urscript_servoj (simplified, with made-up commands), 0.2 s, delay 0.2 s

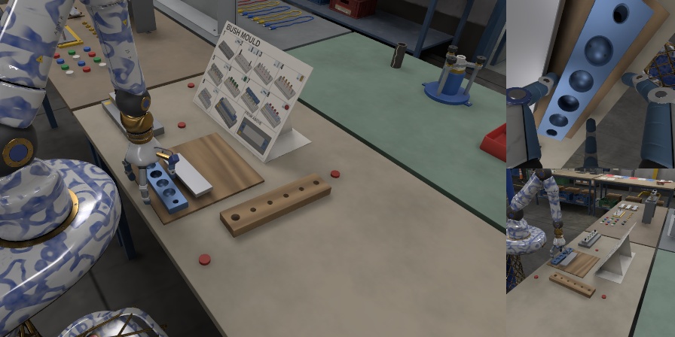R joints -12 34 0 140 -4 5 -150, 343 62 24, 1 0 -100, -97 23 -1, 104, tips 0 -60 147, 52 30 147, -51 30 147. Torso joints 576. Base. Camera -30 -622 707, 57 50 -64, 68 -73 3
servoj([-0.2102, 0.5979, 0.0066, 2.4500, -0.0762, 0.0828, -2.6194])
rq_move(69)
set_thumb([0.000, -0.060, 0.147])
set_index([0.052, 0.030, 0.147])
set_middle([-0.051, 0.030, 0.147])
set_torso([0.576])
set_base([0.000, 0.000, 0.0000])

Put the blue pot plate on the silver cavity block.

servoj([-0.2110, 0.5974, 0.0061, 2.4510, -0.0764, 0.0811, -2.6191])
rq_move(85)
set_thumb([0.000, -0.059, 0.147])
set_index([0.046, 0.026, 0.147])
set_middle([-0.047, 0.027, 0.147])
set_base([0.000, 0.000, -0.0001])
